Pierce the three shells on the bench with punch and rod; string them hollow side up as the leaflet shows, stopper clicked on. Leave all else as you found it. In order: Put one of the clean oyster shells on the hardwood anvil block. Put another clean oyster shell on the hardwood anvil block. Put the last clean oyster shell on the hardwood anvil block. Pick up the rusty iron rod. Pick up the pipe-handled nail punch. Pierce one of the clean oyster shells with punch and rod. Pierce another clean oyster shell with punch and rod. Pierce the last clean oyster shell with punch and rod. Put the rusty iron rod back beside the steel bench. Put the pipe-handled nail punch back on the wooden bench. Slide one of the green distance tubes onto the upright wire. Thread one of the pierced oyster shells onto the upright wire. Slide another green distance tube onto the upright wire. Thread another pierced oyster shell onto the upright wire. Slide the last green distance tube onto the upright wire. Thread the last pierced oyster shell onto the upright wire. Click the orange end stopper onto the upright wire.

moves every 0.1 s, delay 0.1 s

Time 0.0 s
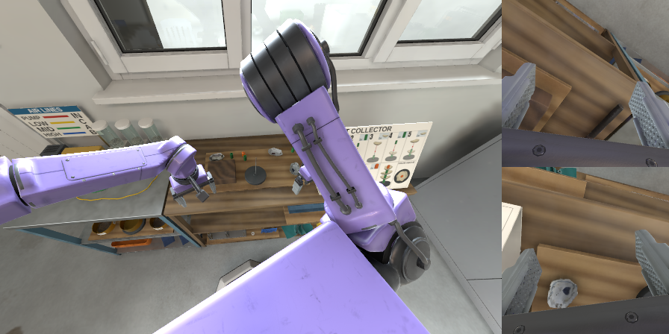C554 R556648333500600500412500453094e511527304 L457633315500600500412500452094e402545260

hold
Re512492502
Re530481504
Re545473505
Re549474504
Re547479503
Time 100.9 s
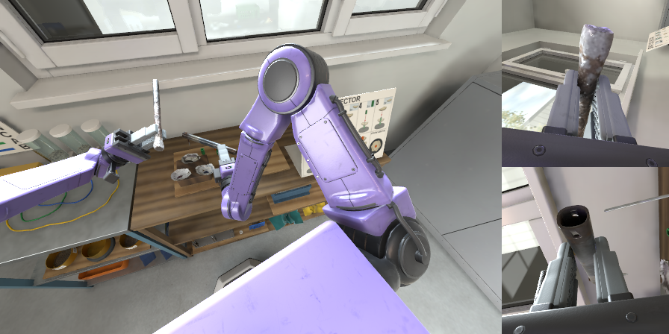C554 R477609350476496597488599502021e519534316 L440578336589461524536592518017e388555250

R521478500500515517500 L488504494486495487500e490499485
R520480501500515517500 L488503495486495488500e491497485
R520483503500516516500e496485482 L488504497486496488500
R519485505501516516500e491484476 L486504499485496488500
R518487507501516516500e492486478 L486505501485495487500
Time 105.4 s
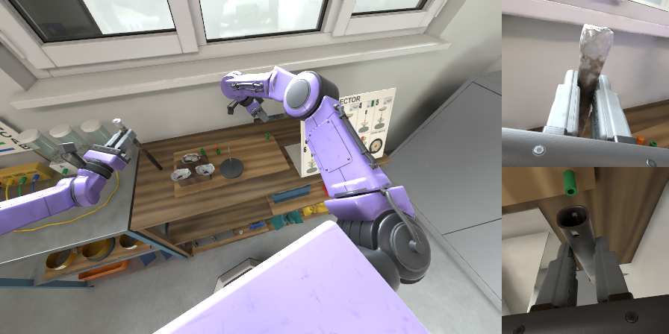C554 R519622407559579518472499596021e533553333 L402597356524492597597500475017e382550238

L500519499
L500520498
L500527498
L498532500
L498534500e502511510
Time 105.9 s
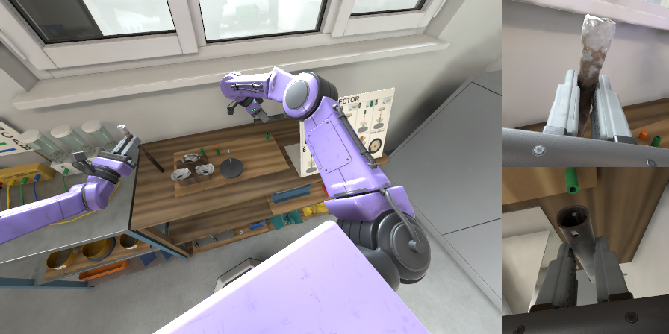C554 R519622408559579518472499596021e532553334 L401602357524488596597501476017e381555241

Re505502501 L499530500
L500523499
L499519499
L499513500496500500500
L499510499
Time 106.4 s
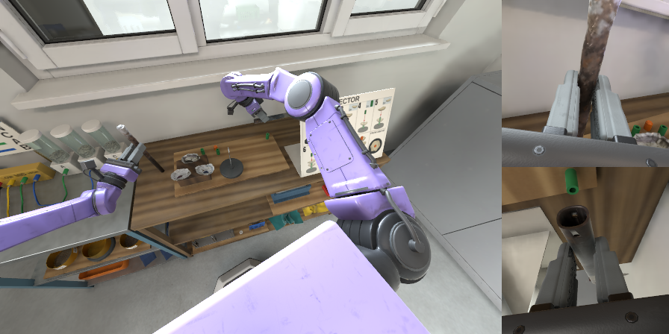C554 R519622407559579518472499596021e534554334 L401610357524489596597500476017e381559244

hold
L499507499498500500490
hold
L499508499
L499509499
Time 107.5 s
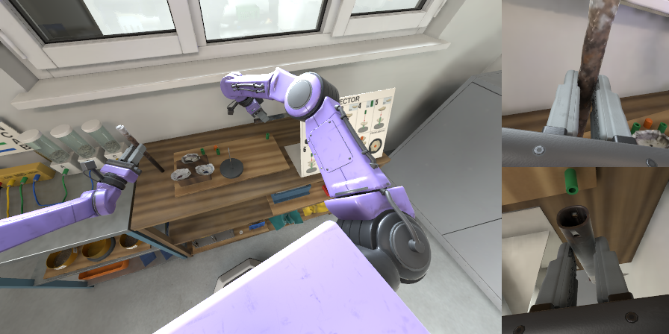C554 R520623408559579518472499596021e534554334 L401611357524491597597500476017e382558243

R536521516 L495491500482495500500
R537520515 L495497499481495500500
R536521515 L493502499480495500500
R535521516 L492505499479495500500
R536522516 L493506499479494500500
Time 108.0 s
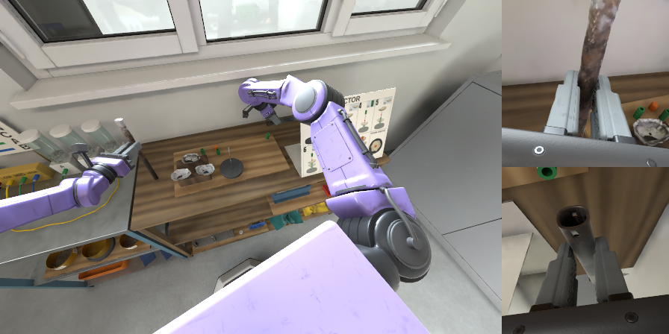C554 R538634415559579517472500596021e542561336 L398610356517524596599493484017e388541240

R535522515500500499500 L494507498479494500500
R531523513 L494508498479494500500
R521527509 L493511498480495499500
R511529505 L493513497480494499500
R503526501 L491515496480494499500
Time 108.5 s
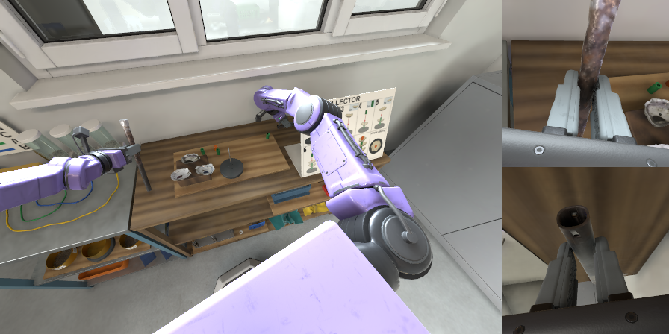C554 R551646421560579517472501596021e543573337 L395615356509555583599490496017e389538241

R500519500 L491516496480494500500
R500510499 L492519495479495500500
R501505499500500500513 L493520495479494500500
L494522495479494499500
R500500499 L495524495479494499500
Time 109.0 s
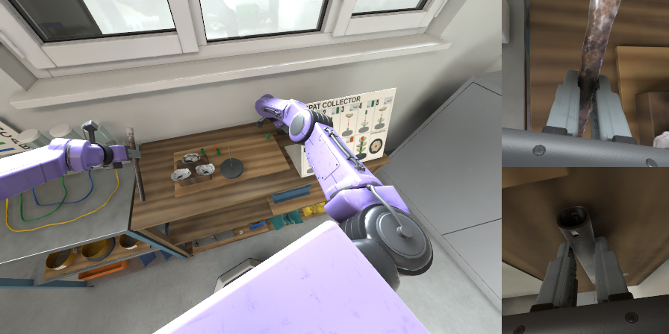C554 R551652421560578517472500596034e542578337 L392624354502580560599491509017e390544246

L494526495479495500500
L494527495479495500500
L494527495479494500500
L494528494479494500500
L494528494479494500500
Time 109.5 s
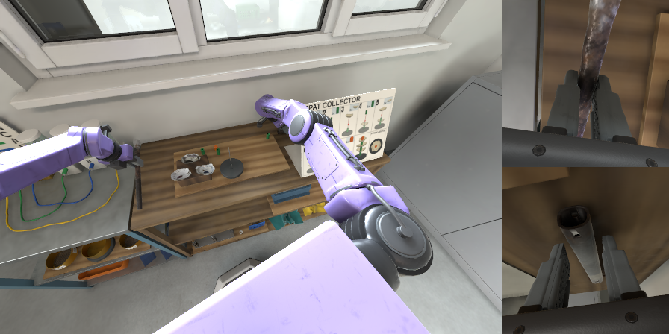C554 R551652421560578517472500596034e542578337 L389637352499596529598495520017e398554260

L494530494480495500500
L496532496485496500500
L498534497491498501500
L499530498496499501500
L499522498
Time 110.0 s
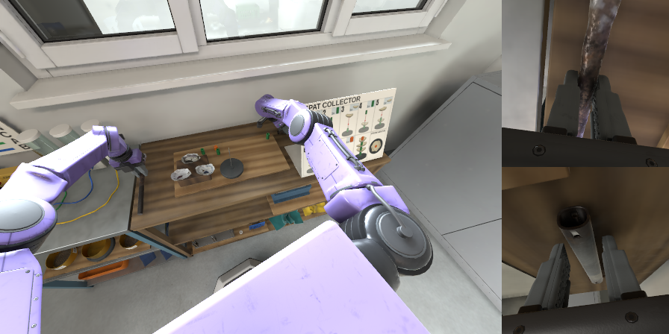C554 R551652421560578517472501596034e541578337 L387652350498600505596501527017e408572270

L499512499
L499506501502500501512
hold
hold
L500506501
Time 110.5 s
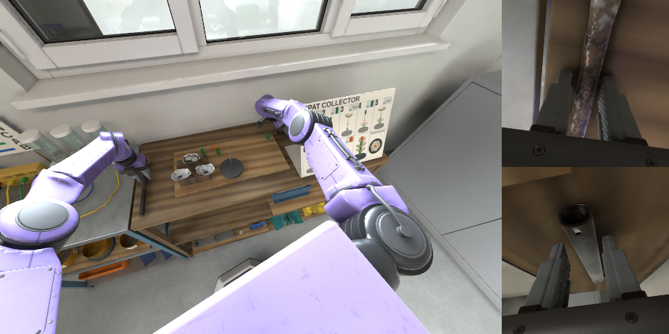C554 R551652422560578517472500596034e541578338 L387656350498600504596501527029e408574271

hold
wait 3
R499502502
hold
R499502502
hold
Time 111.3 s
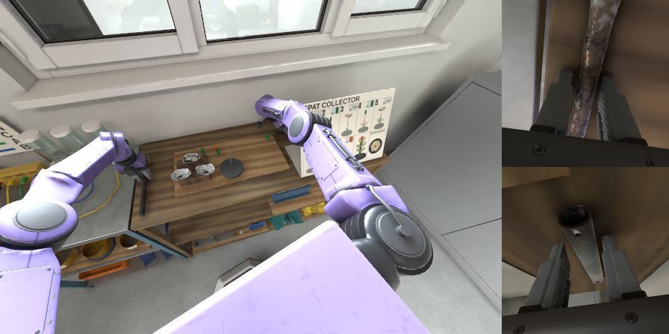C554 R551653422560578517472500596034e541579338 L387656350498600504596501527028e408574271

hold
hold
R498485500e508483501 L500493501
R493470498 L500480499
R479463492 L498467490
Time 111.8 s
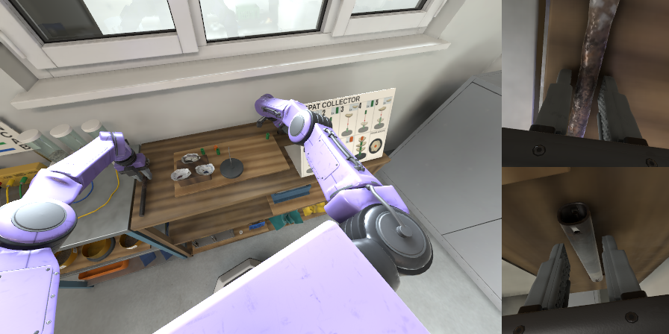C554 R551648421560578517472500596034e543575337 L387654349498600504596501527029e408572270

R465469483 L498461477
R454475478 L496462463
R450478477500500500500 L496464453e475442461
R449480477 L496465447
R451481477499498500500e482486494 L497465445
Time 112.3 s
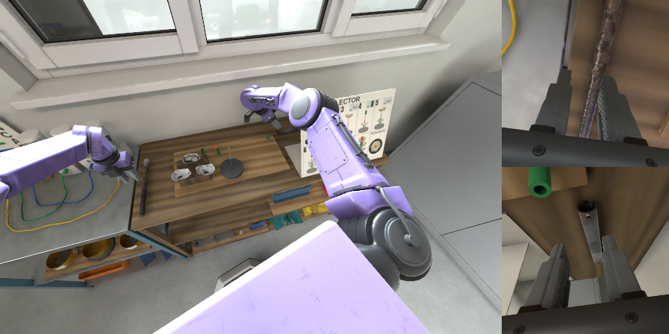C554 R534637414560578518472500596034e539563336 L386639336497600505596501527029e398552260

R463486482493490498500 L497465445
R477492488487481496500 L497468448
R490497495483475495500 L498478464
R496500498481472495500 L500489483
R500501500481471494500
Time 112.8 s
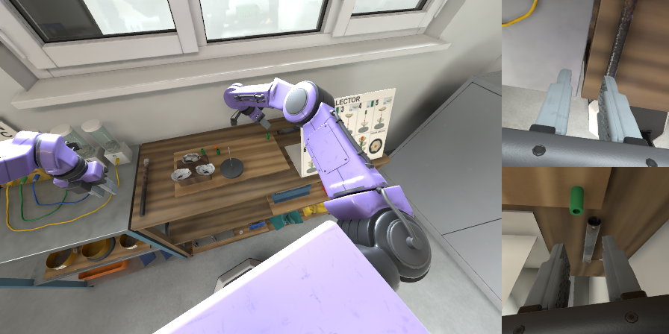C554 R520632408559579520447519582034e535558335 L384625316497600505596501527029e391533238

R500503500481471494503
R500502500481471494500e511500502
R501501499481471494500 L500500499
R502502499481471494500
R502502500481471494500
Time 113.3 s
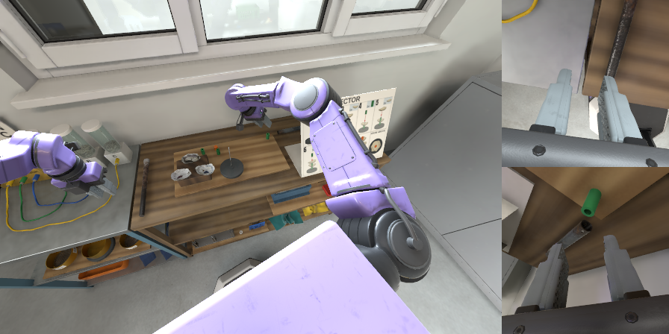C554 R520633408556580523420545541037e539558336 L384625315498600504596501527029e391533237

R502502500481471495500e513502503
R501502500481471495500
R502502499481471494500
R502503499481471494500
R502502500481471494500
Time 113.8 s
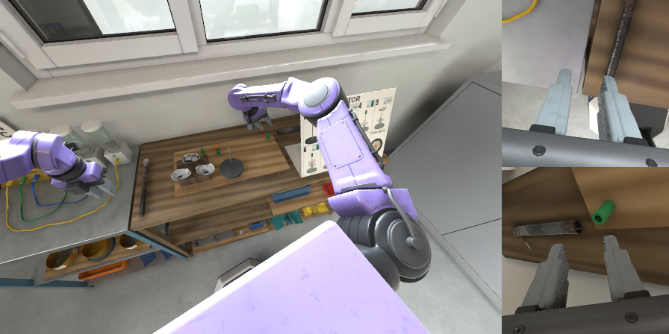C554 R521634408552582523418556486037e544558336 L384625315498600504596501527029e391533237

R502502500481471494503
R502502499481471494500e510506502
R502502499481471494500
R502502499481471494500
R502502500481471494500
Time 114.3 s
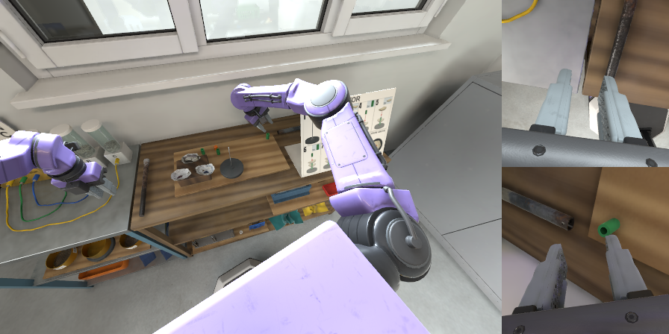C554 R522635408550584521438552441040e547560337 L384625315498600504596501527029e391533237

R502502499481470494500
R502502499481470494500
R503502499481471494500e506507501
R503502499481471494500
R502502500481471495500
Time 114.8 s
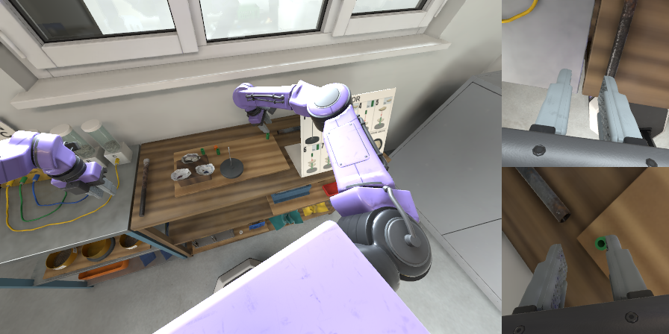C554 R523636407548586518478532408040e549562337 L384625315498600504596501527029e391533237

R502502500481471495500
R502502499481471494500
R503502499482472494500
R502501499488481496500
hold
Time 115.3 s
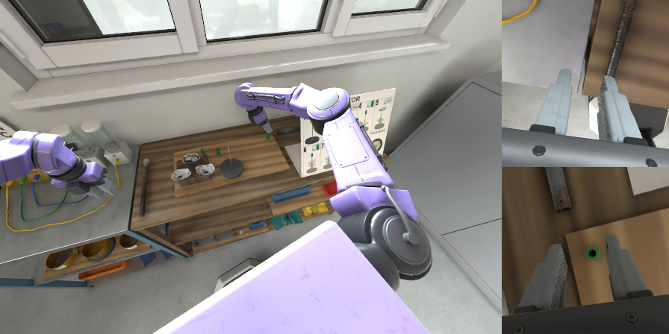C554 R524637407548587514524503403040e550565338 L384625315498600504596501527029e391533237

hold
R500500500500500500500
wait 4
R500499499
L499500500
R501499499
hold
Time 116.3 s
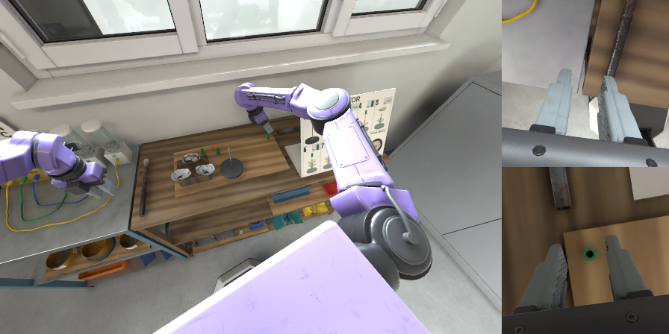C554 R524637407548587514528500404040e550565338 L384625315498600504596501527029e391534237

hold
hold
R500513500e499509501
R501526501e497516501
R502533501e494520502
R501527501
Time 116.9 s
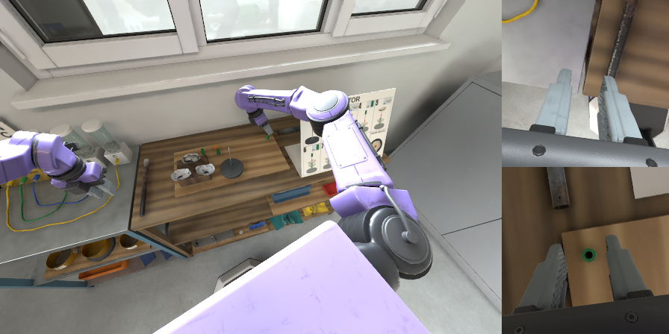C554 R524642407548587514528500404040e549569338 L384625315498600504596501527029e391534238

R500516500500500500500
hold
hold
hold
R500500500500500500470
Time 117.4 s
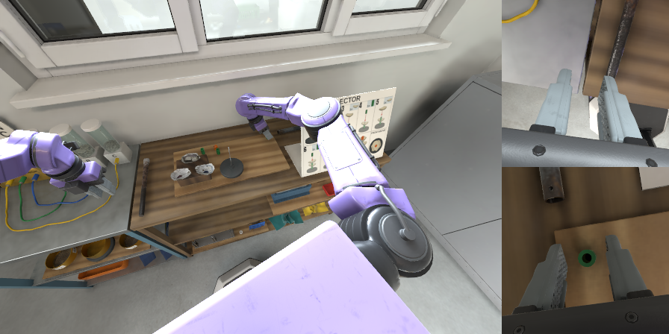C554 R525647407548587514528500404040e548571338 L384624315498600504596501527029e391533237

hold
L500500500
hold
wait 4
R497483497
R493465493
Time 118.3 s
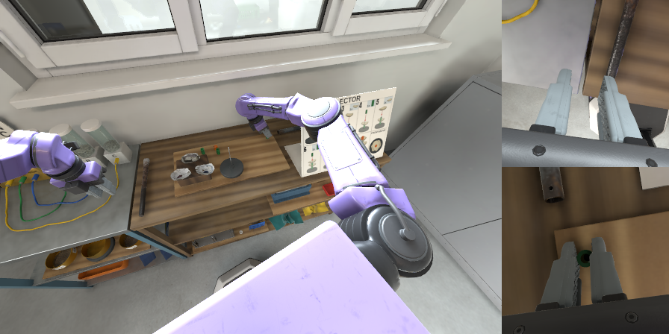C554 R525647407548586514528500404015e548571338 L384624315498600504596501527029e391533237

R484447483500501500500
R476441473500502500500e504467497
R470437467499503500500e500465494
R468437466499503500500e495465492
R466439464499503499500e488464489
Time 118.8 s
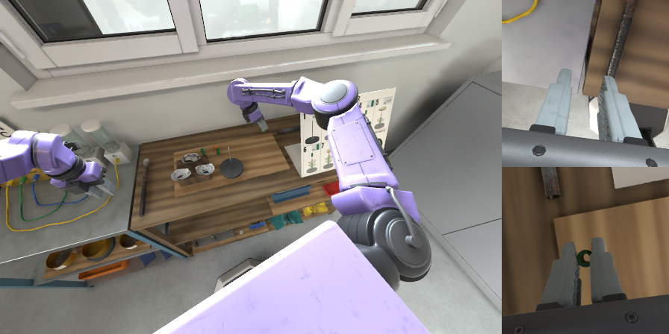C554 R515624397548587513526501403015e550555336 L383625315498600504596501527029e391534238

R464442462499503499500
R459452456499503499500
R455464451499504500500
R451484447499504500500e469480485
R449502445499504500500e465490487
